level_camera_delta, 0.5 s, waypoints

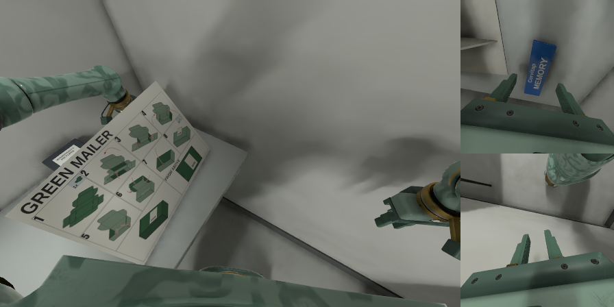R 393 453 117, 0 100 0, -100 0 9, 30. L -343 495 498, 9 98 16, -87 0 50, 80. Base. Head 6 54. Camera 561, 0 81 59, 100 0 0

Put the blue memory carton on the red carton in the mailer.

R500500500 L502545506500500500496 B500500500
